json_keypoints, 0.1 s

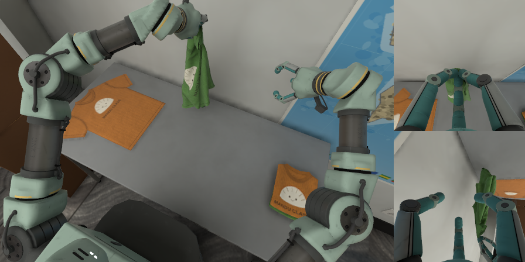R 734 -183 419, 54 53 -66, -63 77 9, 65, tips 0 -41 147, 34 21 147, -35 18 148. L 745 139 522, 87 1 -49, 25 -86 43, 0, tips 0 7 148, 7 -6 148, -6 -6 148. Base. Camera 160 -128 888, 49 21 -85, 43 -90 3
{"right": {"points": [669.9, -246.6, 498.3, 761.3, -216.0, 415.2, 707.6, -151.0, 423.2], "thumb": [0.0, -41.0, 147.0], "index": [34.4, 21.1, 146.9], "middle": [-35.2, 18.3, 147.5]}, "left": {"points": [640.3, 138.4, 581.1, 747.2, 130.3, 526.2, 742.0, 148.0, 517.3], "thumb": [0.0, 6.6, 147.9], "index": [7.3, -6.5, 148.1], "middle": [-5.7, -6.0, 148.2]}, "base": [0.0, 0.0, 0.000]}

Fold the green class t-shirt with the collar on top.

{"right": {"points": [657.4, -255.5, 473.7, 745.7, -218.5, 388.0, 687.0, -150.3, 406.2], "thumb": [0.0, -43.1, 146.3], "index": [37.7, 22.2, 146.3], "middle": [-39.5, 21.4, 146.9]}, "left": {"points": [626.4, 138.4, 581.0, 737.6, 115.2, 533.5, 723.7, 162.9, 509.6], "thumb": [0.0, -20.6, 130.1], "index": [-22.7, 13.3, 121.5], "middle": [25.8, 15.0, 120.6]}}
